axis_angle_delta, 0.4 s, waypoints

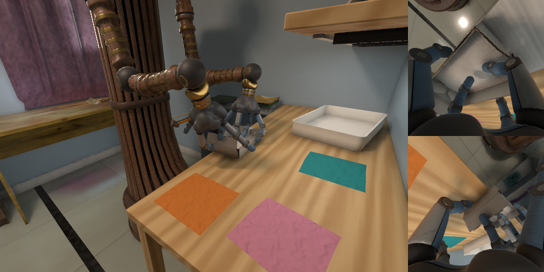R 612 -138 877, -4 43 -90, -8 90 43, 30, tips 0 -25 179, 146 0 158, 0 24 179, -143 0 160. L 592 74 827, 2 -29 -96, -9 95 -29, 33, tips 0 32 176, 80 0 178, 0 -20 179, -81 0 179. Base. Camera 1010 -642 1178, -62 68 -40, 75 66 -4

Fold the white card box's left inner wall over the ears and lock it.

right position: -0.1 1.4 0.0; gripper: 3.0; thumb: 0.0 0.0 0.0; index: 0.1 0.0 0.0; middle: 0.0 0.1 0.1; ring: -0.4 0.0 -0.4
left position: -0.1 -0.2 -0.6; rotation: -0.96 0.05 -0.27 1.0; gripper: 3.8; thumb: 0.0 0.5 0.3; index: -0.7 0.1 0.0; middle: 0.0 0.0 0.0; ring: 0.9 0.1 0.0
base: 0.0 0.0 0.0
